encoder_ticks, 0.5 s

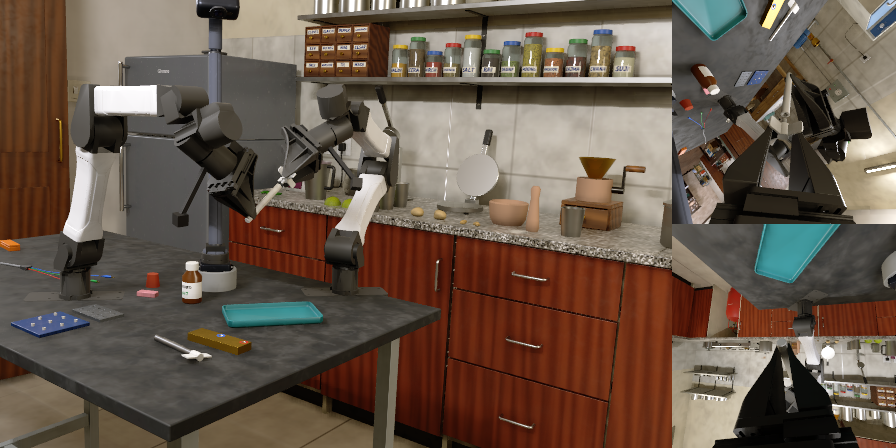R joints 43 16 73 70 40 -77, 284 51 219, -35 72 -60, -81 -56 -19, 11. L joints 36 -51 120 51 63 -68, 216 134 282, 35 -83 -44, 68 -9 73, 26. Camera 1540 -62 412, -96 22 -16, 21 98 4
2541,2226,2880,2845,2507,1177,11,2461,1464,3411,2628,2761,1270,26

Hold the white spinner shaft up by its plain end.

2541,2226,2880,2845,2513,1178,6,2471,1468,3419,2621,2766,1258,21
